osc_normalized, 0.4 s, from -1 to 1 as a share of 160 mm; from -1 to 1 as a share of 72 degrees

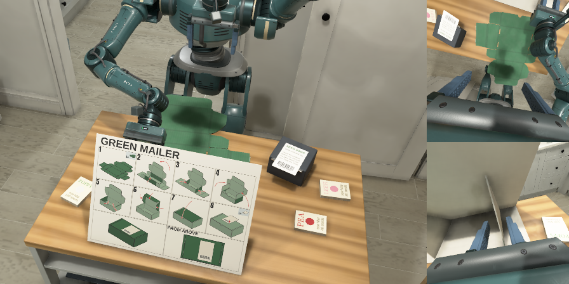R 692 -66 1011, 90 -2 -43, -2 -100 1, 36. L 409 79 1250, 0 0 -100, 0 -100 0, 110. Base. Camera 1439 247 1895, -71 -10 -70, -19 98 5

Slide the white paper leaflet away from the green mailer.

[0.311, -0.020, -0.130, 0.000, 0.000, 0.000, 0.34, 0.000, 0.000, 0.000, 0.000, 0.000, 0.000, -1.00, 0.000, 0.000, 0.000]
